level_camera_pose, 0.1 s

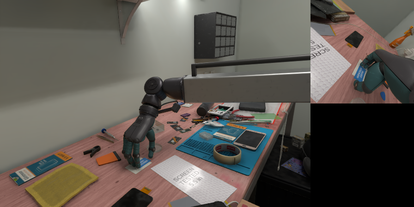R -55 333 514, 4 100 -6, -64 -2 -77, 48, tips 15 16 122, 21 78 123, 4 80 122, -12 79 120, -28 79 107. Camera 1098, -2 29 96, 100 5 0
R486583379504600494436498423048t500500500i500500500m500500500r500500500l500500500

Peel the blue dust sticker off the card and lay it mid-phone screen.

R486584379504600494436498423041t500504500i500497500m500496500r500496500l500499500
